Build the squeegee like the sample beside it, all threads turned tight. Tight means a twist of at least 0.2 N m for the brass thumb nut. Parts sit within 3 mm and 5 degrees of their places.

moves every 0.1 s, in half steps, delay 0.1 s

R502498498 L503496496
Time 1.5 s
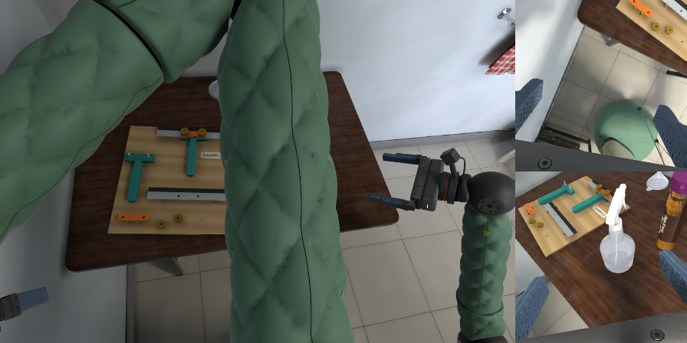C562 R591652325425552540544494590110e679714230 L425623250497597525593494537110e507545327

R502494498 L502494498
R501486496e497488504 L502486498e518496504
R501474496e498474502 L501474496e516484504
R503462496e500462502 L501460496e514472504
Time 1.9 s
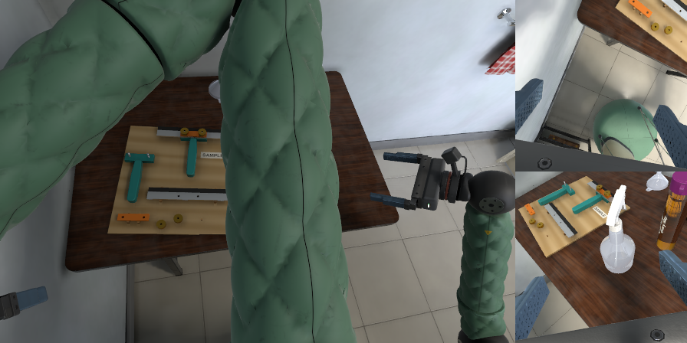C562 R591649325425552540544494590110e679712231 L425620250497597525593494537110e507542327

R503452496e499458506 L501452496e518466504
R502442498e498452514 L503444496e522460503
R502444498e498452512 L503444496e522462503
R502452498e499456506 L502450498e518466504
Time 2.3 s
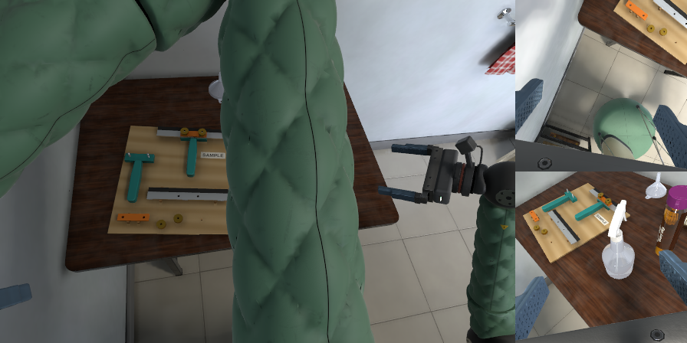C562 R591638325425552540544494590110e679702232 L425609250497597525593494537110e507532326

R500458498e500458502 L502456498e518468504
R500456498e499456504 L503456496e518466504
R502458498e500458502 L501458496e516468504
R503458496e500460502 L501456496e516468504
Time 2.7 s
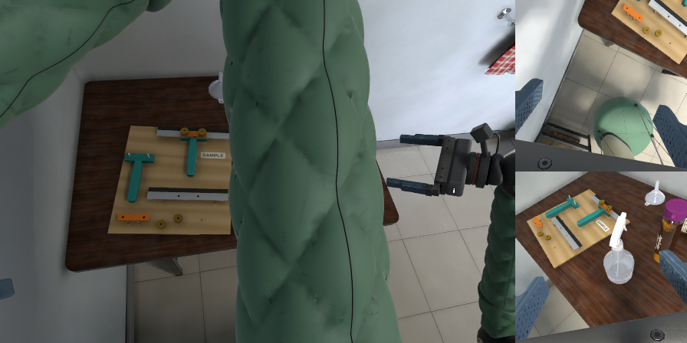C562 R591630326425552540544494590110e680693232 L425600250497597525593494537110e507523326

R503458496e498458502 L503456496e518468504
R503456496e498458502 L503456496e518468504
R502458498e497458504 L503458496e518470504
R502456498e499458504 L502456498e518468504
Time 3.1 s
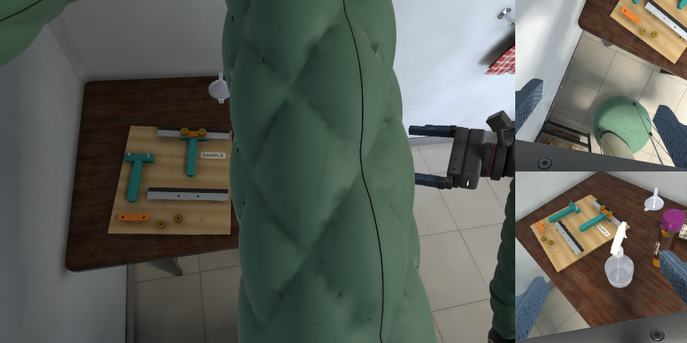C562 R591621325425552540544494590110e679684232 L425592250497597525593494537110e507514326

R502456498e499456504 L502456498e518468504
R503456496e500458502 L501456496e518468504
R501456496e497458504 L501456496e518468504
R501456496e497458504 L503456496e518468504
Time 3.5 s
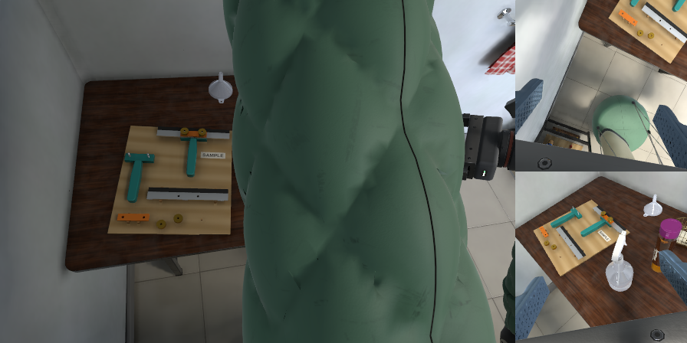C562 R591612325425552540544494590110e679675232 L425583250497597525593494537110e507505326

R502460498e498458500 L503458496e517468506
R502470498e499462492 L503470496e515476506
R503482496e499478496 L503482496
Re500492502
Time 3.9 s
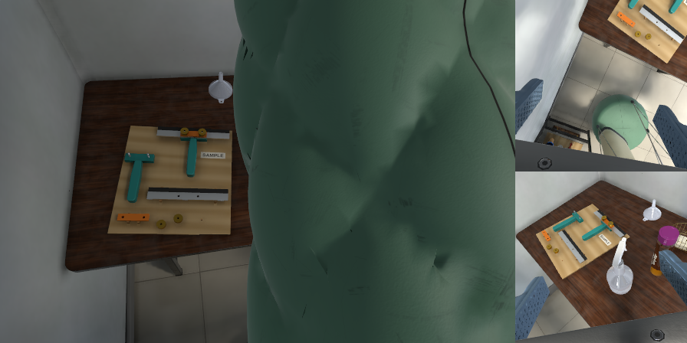C562 R591606325425552540544494590110e679668230 L425577250497597525593494537110e506498327

hold
hold
R502496498
hold
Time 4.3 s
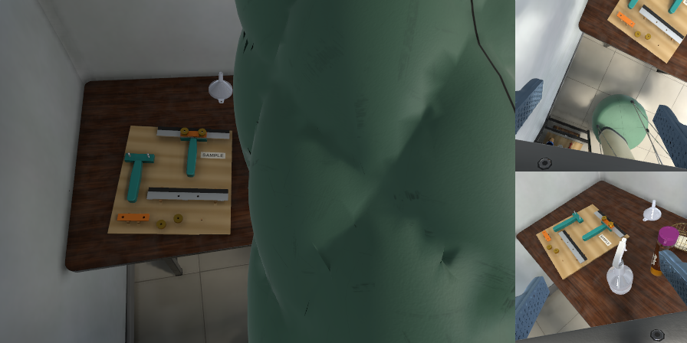C562 R591606326425552540544494590110e680668230 L425577250497597525593494537110e507499327

L503494492498500500500
L504486488494498499500
L504474482486496498500
L510460473474494496500
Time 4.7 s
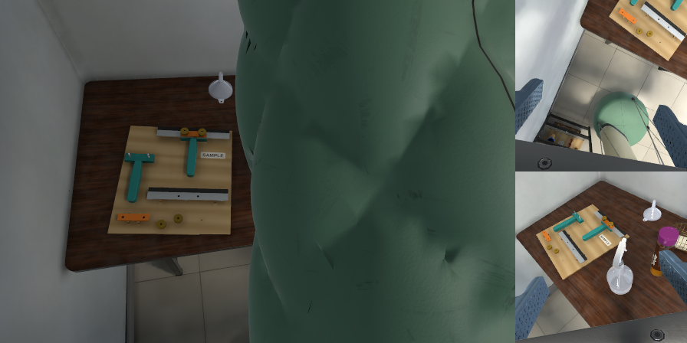C562 R591606325425552540544494590110e680668230 L425574248497598520592495538110e508500327

L517444466460490496500
L526426461448484499500
L534410460436476499500
L545400466429470502500e587656530
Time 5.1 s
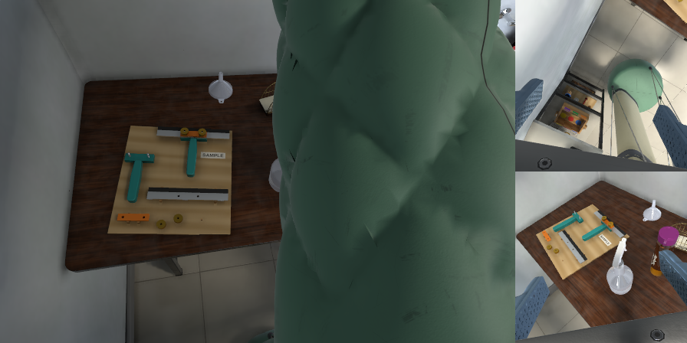C562 R591606326425552540544494590110e680668230 L430560241499599484587509548110e521516333

L554400477426464508500e578678521
L560408490428462512500e569686512
L564416501429462516500e567672495
L567426511430462521500e563672485
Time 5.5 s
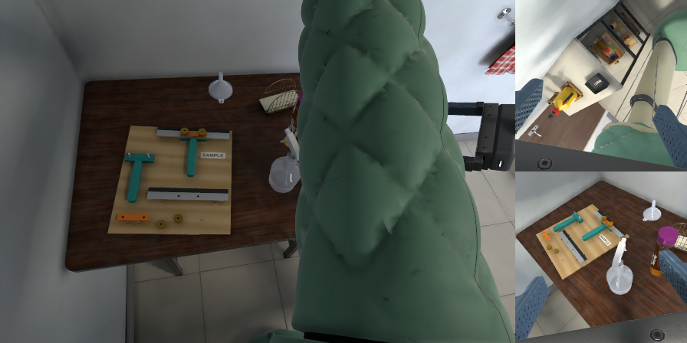C562 R591606326425553540544494590110e679668230 L442540239502577437570544556110e534550335

L570436520432462525500
L573450528436464527500
L570458536439468530500
L571468542439468532500
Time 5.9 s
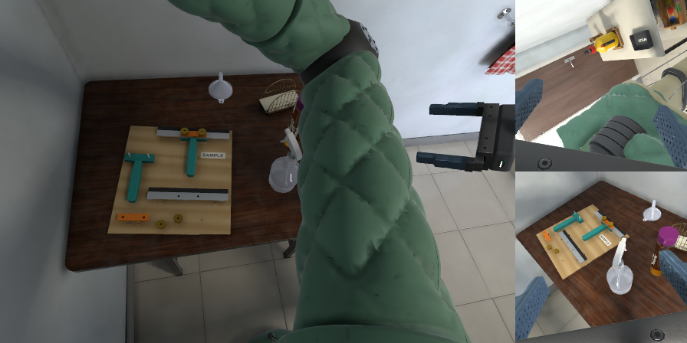C562 R592606325425552540544494590110e679668230 L457529246510542410544580541110e541586329

L571478544439468534500
L572486550438470538500e485678417
L573496553436472539500
L571504554438474540500
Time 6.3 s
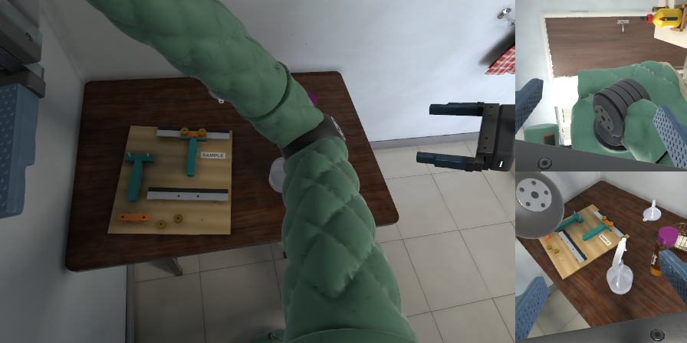C562 R592606325425552540544494590110e679668230 L473526257523503403514599506110e538621313

L573512557438474542500
L574522561437476544500
L574530563435476543500
L578538565435478545500
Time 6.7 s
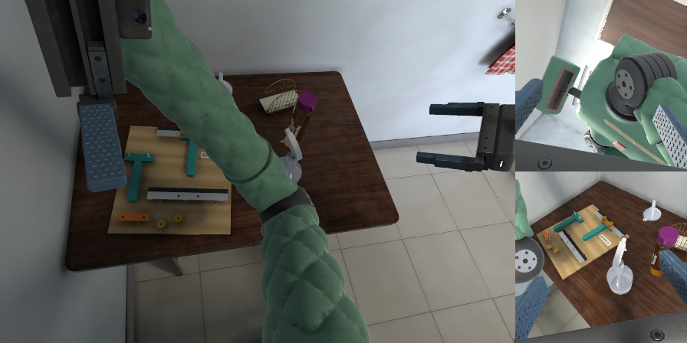C562 R592606325425552540544494590110e679668230 L488531271543470415485591461110e530649289

L577546567435478545500
L577554567435478545500
L579562568435478543500
L577566567440480542500
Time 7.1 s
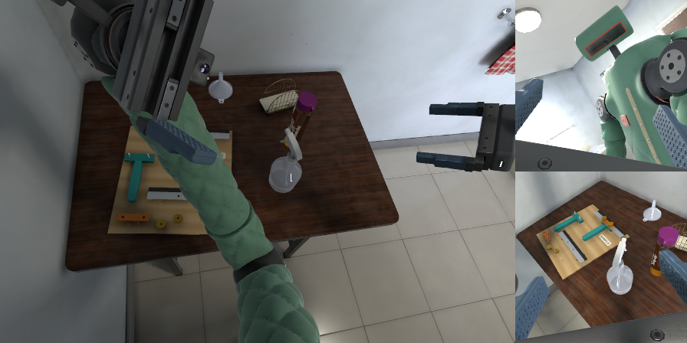C562 R591606325425552540544494590110e679668230 L505542286566453441470555422110e519668262

L576570565444480541500
L572574563448478539500
L568578560452478538500
L568582560455478536500
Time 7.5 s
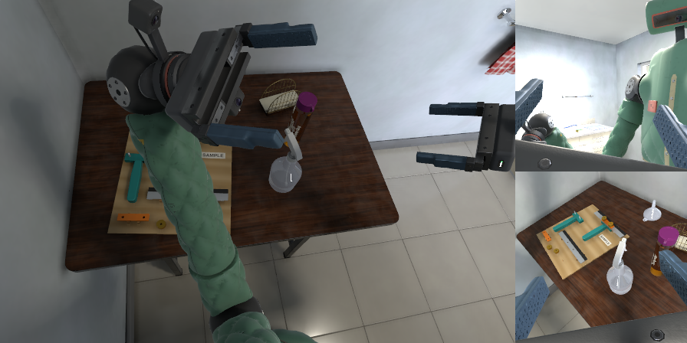C562 R591606325425552540544494590110e679668230 L520558300585457470472512405110e508676241

L567584556457476536500e461516434
L563586553461476535500
L563592551465476535500
L558592547471476536500
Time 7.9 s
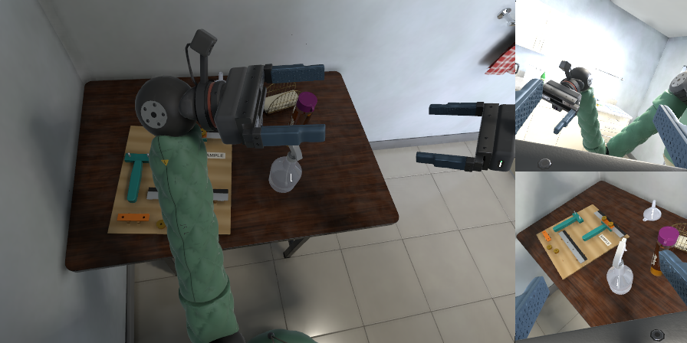C562 R591606325425552540544494590110e679668231 L534577312597475495489479403110e500679227

L554594546473474537500e471502462
L552598546477474537500e478502467
L552600544481474538500e480500473
L549600539484472540500e479500477
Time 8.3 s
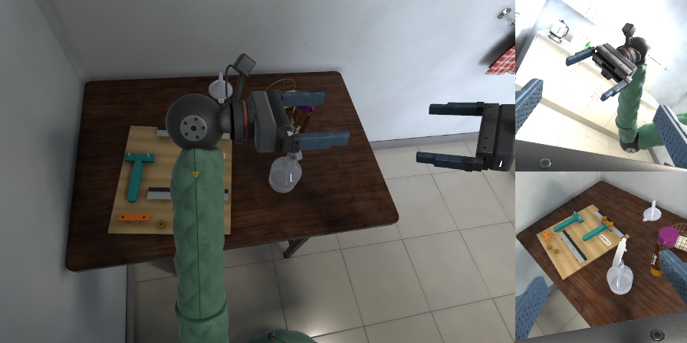C562 R591606325425552540544494590110e679668230 L545598322599501515514462409110e495679219

L547602539488472543500e483500479
L543604538494472544500e486500482
L539602536500472546500e492500487
L538598534505470549500e495502489
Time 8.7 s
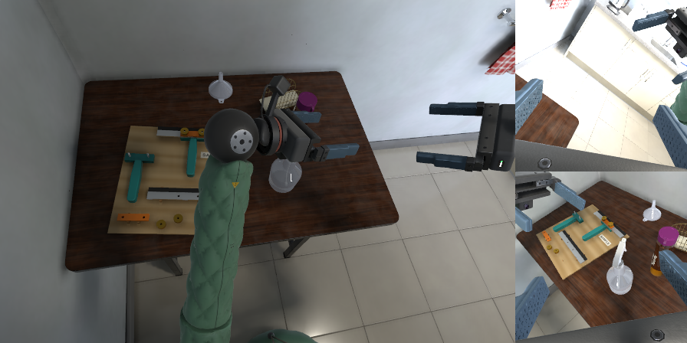C562 R591606325425552540544494590110e679668230 L555620331589532533544466417110e493680213

L536590531511472550500e501502492
L529572526516478545500e505502495
L522550519517484539500e506500499
L514532512512488528500
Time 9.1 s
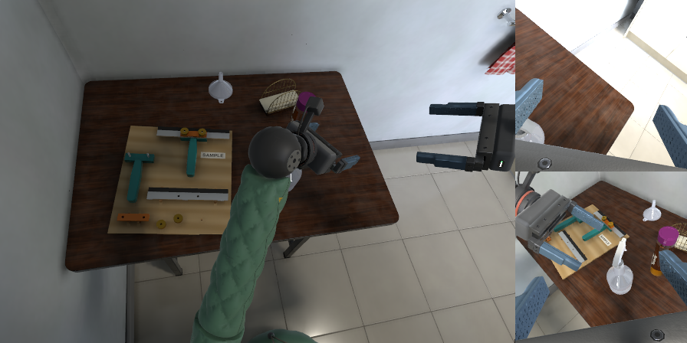C562 R592606325425552540544494590110e679668231 L561637337567554551564492424110e493680210

L509516505508492517500
L504506501505496509500
hold
hold
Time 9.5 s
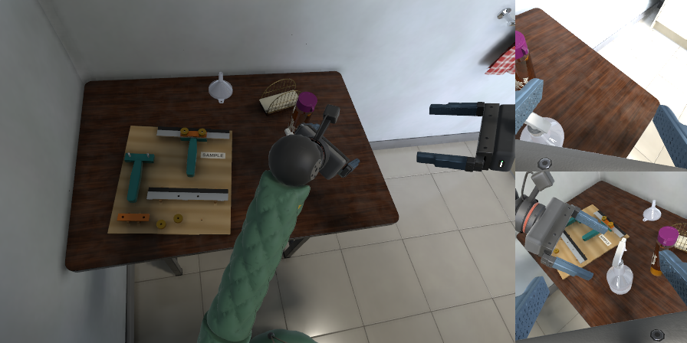C562 R592606325425552540544494590110e679668230 L562639338561557555567500426110e494680210

hold
hold
L501496496
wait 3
B501501504
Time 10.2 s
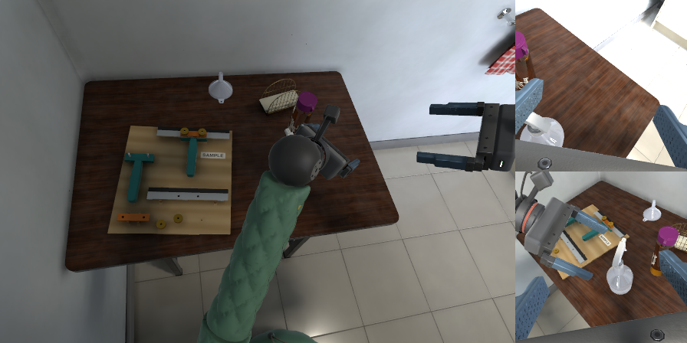C562 R592606325425552540544494590110e679668230 L562639337561557555567500426110e494680210

B502503514
B504505526
B506508539
B508510550
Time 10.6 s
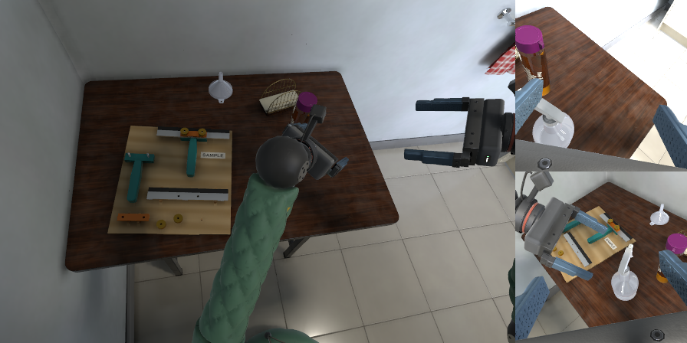C562 R580606328422552535537494593110e673668240 L550639338557557560572500431110e489680206

B510512559
B511514567
B512516572
B512517576
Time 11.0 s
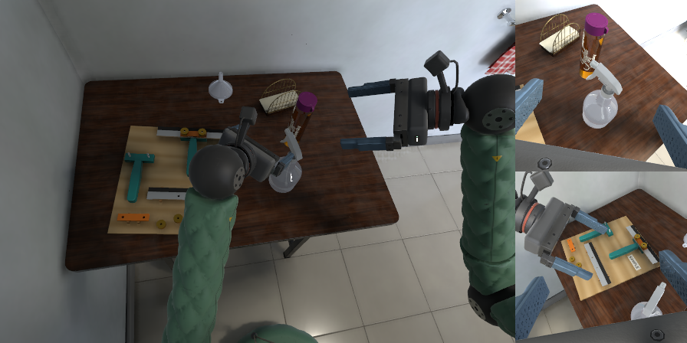C562 R544606331417552519519494598110e654668262 L513639335544557569584500446110e480680194

B512517578
B512516576
B512515575
B511515570
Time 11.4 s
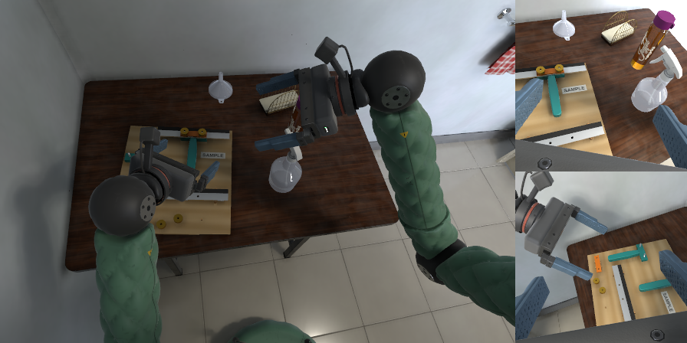C562 R503606325415552499496494600110e625668284 L471639322527557578594500467110e472680177

B509513560
B509511553
B507508540
B505506530
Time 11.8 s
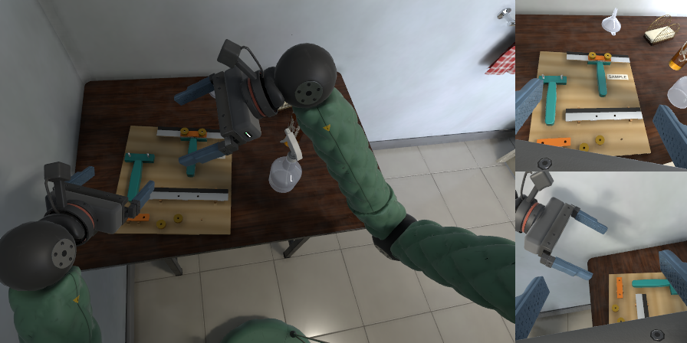C562 R475606316416553486480494598110e603668294 L445639307515557581598500482110e469680164

B502504516
hold
hold
hold
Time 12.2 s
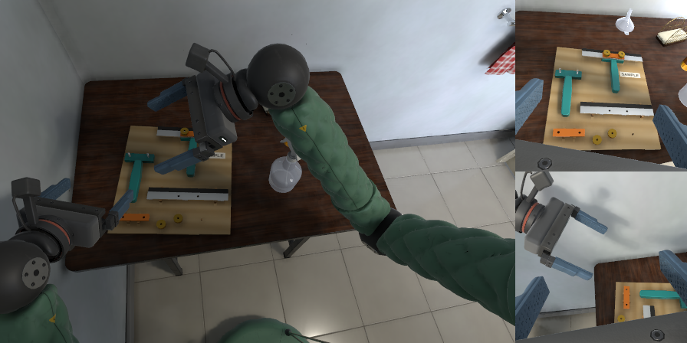C562 R471606313416552484477494597110e599668295 L441639304513557581599500485110e468680162

hold
hold
hold
hold
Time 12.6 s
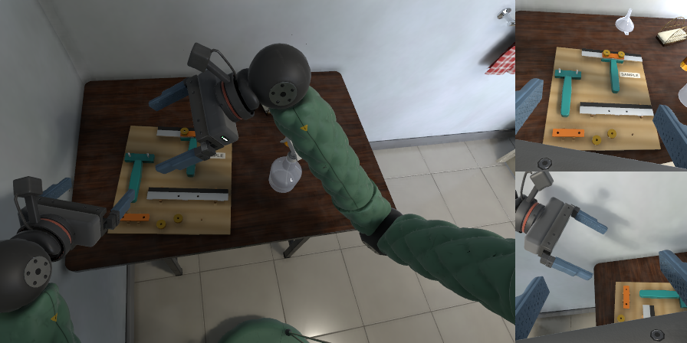C562 R471606314416552484477494597110e599668295 L441639305513557581599500485110e468680162

hold
hold
R505526505500502498495
R508558513500504498487
R511586522499504496500e546516460
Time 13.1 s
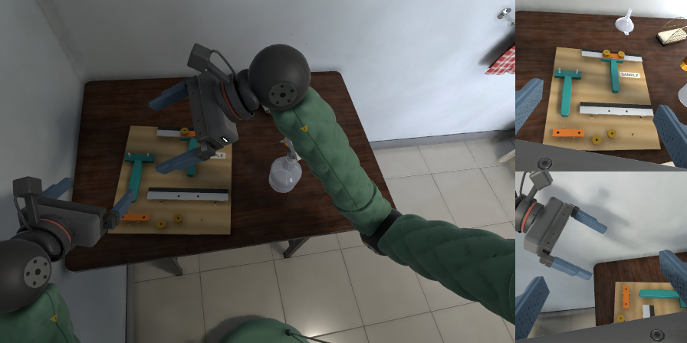C562 R472610315417553485478494597098e604669293 L441639305513557581599500485110e468680162

R512596526499506496492e547516456
R512604526501506494500e547514456
R512606526501506494492e544510460
R512606526499506494500e540508463
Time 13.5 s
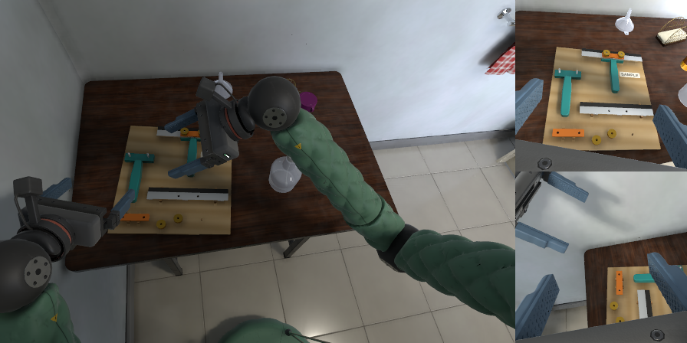C562 R474631320418556487482495598081e614672283 L441639305513557581599500485110e468680162

R512608526499506494492e535506467
R512604526499506494500e529506470
R512604526501506494492e524506473
R512606528501506494500e520504475
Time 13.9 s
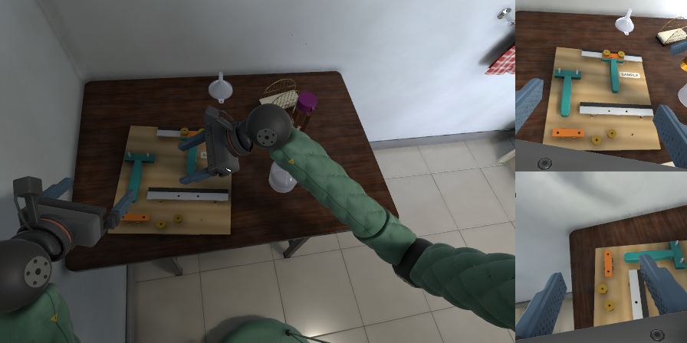C562 R476655326420559490486497599065e622674275 L441639305513557581599500485110e468680162

R512606526499506494497e515504478
R512606526499508494500e511504479
R512608526499508494500e507504481
R512606526499506494500e500504484
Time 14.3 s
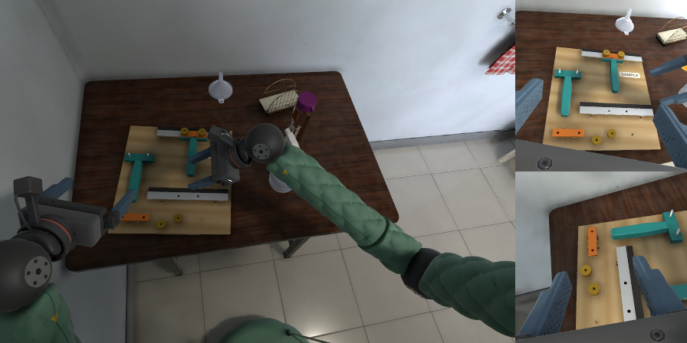C562 R479678332422563494490498600062e625674270 L441639305513557581599500485110e468680162

R511604524499506494500
R509606519499508492500
R510600518501508492500
R508576513501506494500e487506490
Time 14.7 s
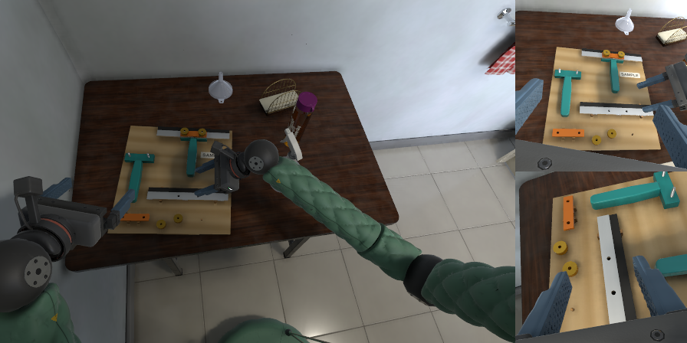C562 R481702338425566496495500600062e625675267 L441639305513557581599500485110e468680162

R507550509501504496500
R503522505
hold
hold
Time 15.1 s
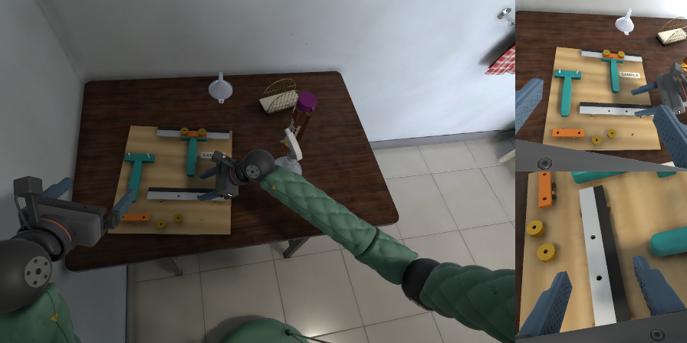C562 R482711340427568498497500600062e624676266 L441639305513557581599500485110e468680162

hold
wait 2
R500494498
hold
hold
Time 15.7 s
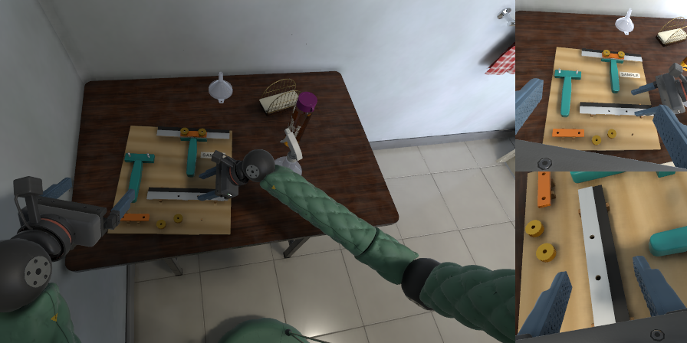C562 R482711340427568498497500600062e624676266 L441639305513557581599500485110e468680162

hold
R506516497
R513534496500502500500
R513544494
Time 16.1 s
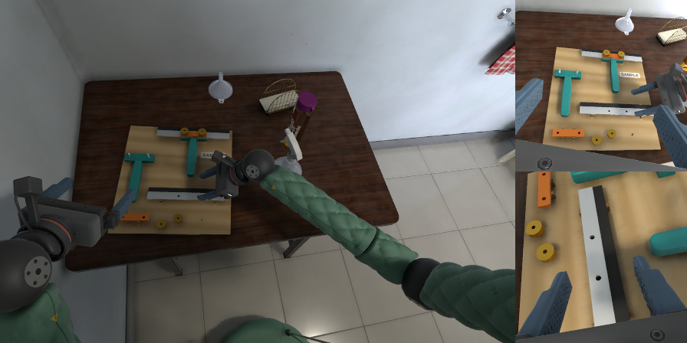C562 R483714339427568498498500600062e625676265 L441639305513557581599500485110e468680162

R509542495
R505534497
R502522498e488502498
R500508498e488502498
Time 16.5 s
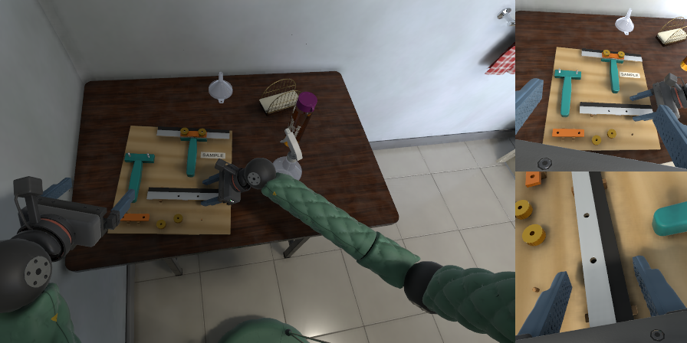C562 R484722339427568499498500600062e625676264 L441639305513557581599500485110e468680162

hold
hold
hold
R502498500500500500460
R502498500500500500460
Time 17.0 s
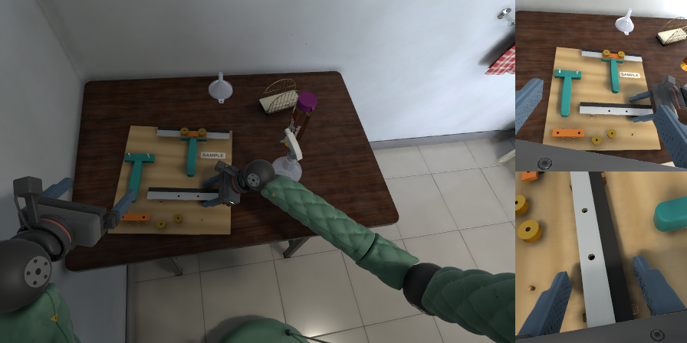C562 R484723339427568499498500600062e624676263 L441639305513557581599500485110e468680162

R500498498500500500460
R500496498500500500461
hold
hold
R498482500
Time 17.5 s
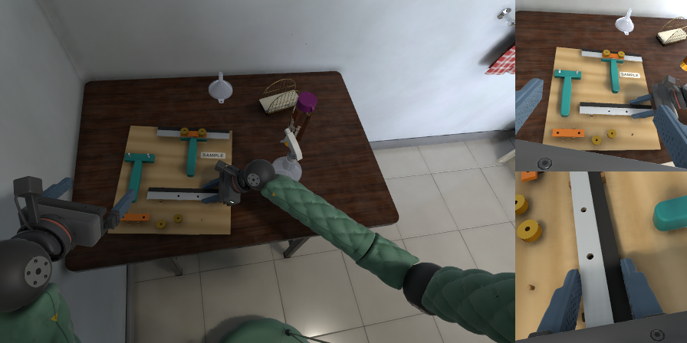C562 R484723339427568499498500600039e625676264 L441639305513557581599500485110e468680162

R494456501
R471448508
R434464521
R402476533e401506543
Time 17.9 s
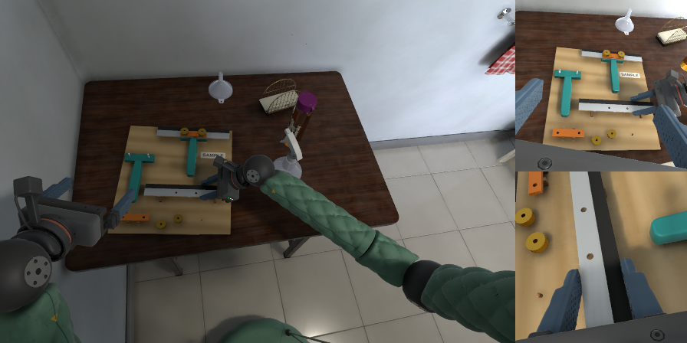C562 R480716341427568499498500600039e619676268 L441639305513557581599500485110e468680162

R394484536e391502543
R396486536e391496543
R398486534e395492544
R398484534e395486544
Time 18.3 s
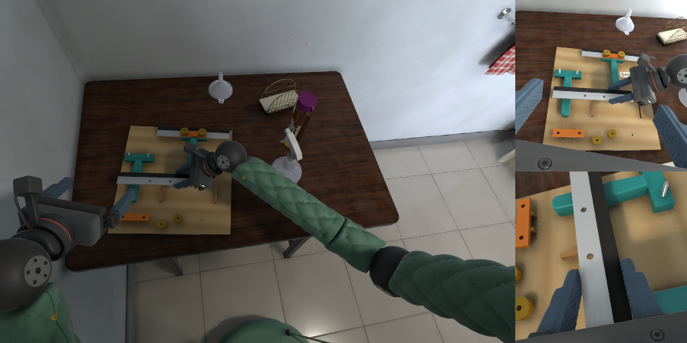C562 R457713349427568498498500600039e597676276 L441639305513557581599500485110e468680162

R400484534e395482544
R415484530e408478540
R441490520e431482529
R470494510
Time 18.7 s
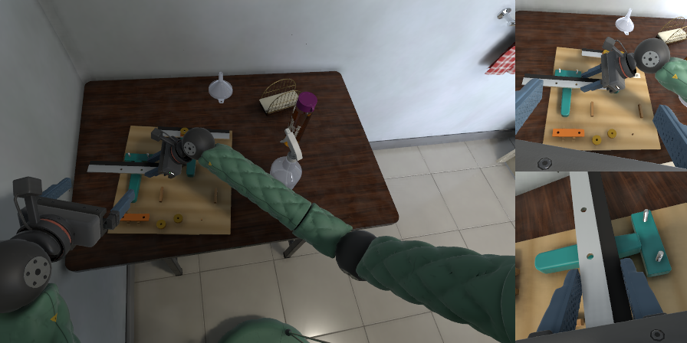C562 R437711356427568498498500600039e580672283 L441639305513557581599500485110e468680162

R490494503
hold
hold
hold
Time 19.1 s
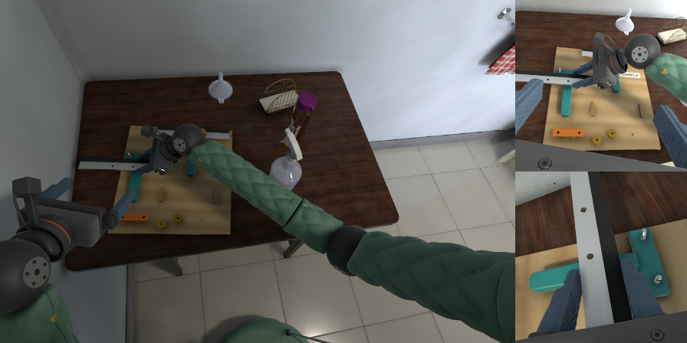C562 R435710356427568499498500600039e578672284 L441639304513557581599500485110e468680162

hold
hold
R502498500
hold
hold
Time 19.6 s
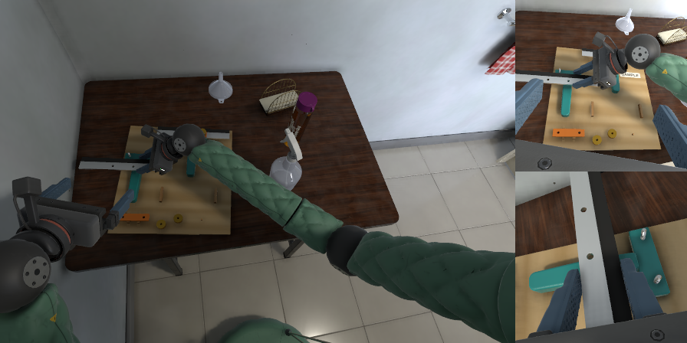C562 R435711357427568499498500600039e578672284 L441639305513557581599500485110e468680162

hold
R514500526
R525502554
R530504571
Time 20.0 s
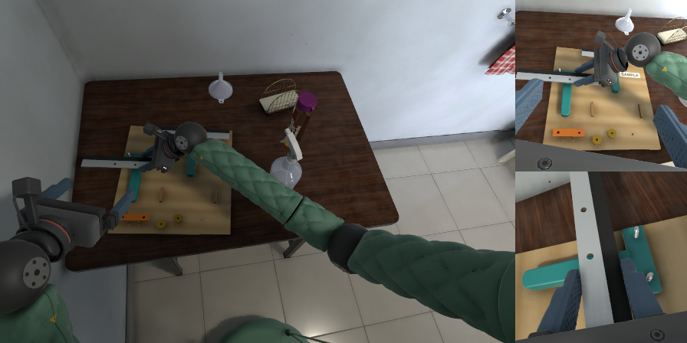C562 R437711362427568499498500600039e579670287 L441639304513557581599500485110e468680162

R530510571e490480541
R523516552
R511516522
R504510503
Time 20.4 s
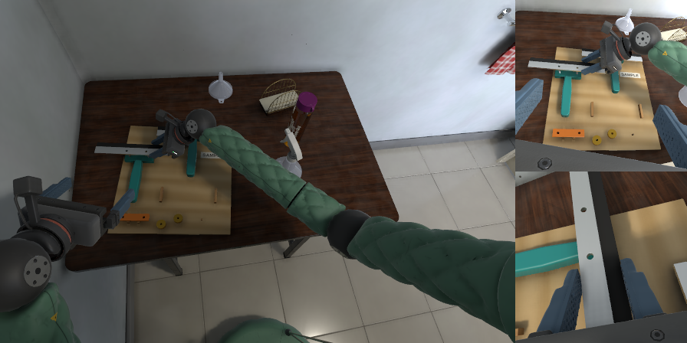C562 R441715373427568499498500600039e578668293 L441639305513557581599500485110e468680162

hold
hold
hold
R502510498
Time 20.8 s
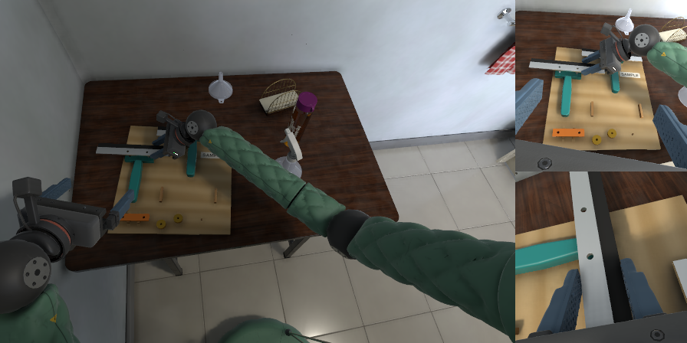C562 R441716373427568499498500600039e578668293 L441639304513557581599500485110e468680162

R502524498
R502528498
R500522500
R502512500
